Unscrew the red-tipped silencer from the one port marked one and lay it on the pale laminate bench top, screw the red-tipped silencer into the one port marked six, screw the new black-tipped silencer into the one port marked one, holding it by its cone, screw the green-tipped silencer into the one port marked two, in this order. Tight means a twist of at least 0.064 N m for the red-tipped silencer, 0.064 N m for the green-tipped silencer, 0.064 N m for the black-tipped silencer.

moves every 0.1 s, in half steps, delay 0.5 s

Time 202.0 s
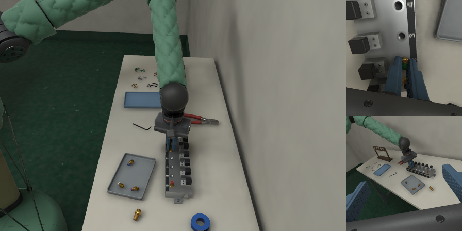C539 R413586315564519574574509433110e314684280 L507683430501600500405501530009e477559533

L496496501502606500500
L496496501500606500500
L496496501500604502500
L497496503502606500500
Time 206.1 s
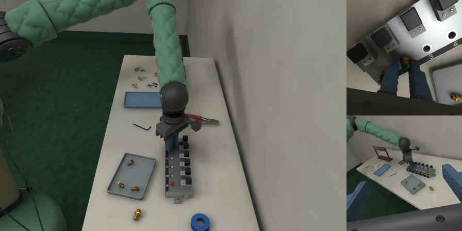C539 R413586315564519574574509433110e314683280 L506683430500600500432500427016e477574541

L497496503500394500500e508494482
L496496501500392500500
L498496500498392500500
L498496500500396500500
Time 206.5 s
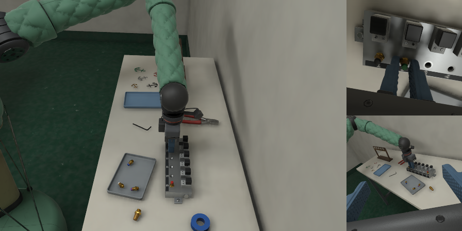C539 R413586315564519574574509433110e314684280 L506683429500600500499500400016e477573540

L496496501500394500500
L496496501500394500500
L498496502500394500500
L498494502500394500500
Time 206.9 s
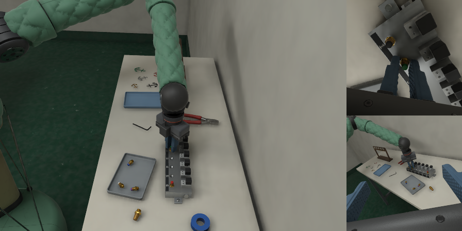C539 R413586315564519574574509433110e314683280 L506683430500600500579500438016e477572540

L498494500500394500500
L496496501500394500500e507492484
L496498501500392500500
L496498501500394500500
